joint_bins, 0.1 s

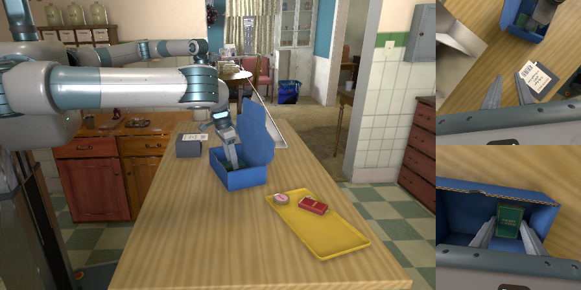R joints 89 9 -111 84 79 -65 74, 671 24 23, 21 2 -98, -9 100 0, 59. L joints 96 51 -91 103 95 -77 -3, 639 258 207, 14 -21 -97, -82 -58 0, 30. Torso joints 750. Base. Camera 408 -941 523, 19 90 -39, 97 -22 -3

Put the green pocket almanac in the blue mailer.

128 128 128 128 128 128 128 147 128 128 128 128 128 128 128 59 128 128 128 128
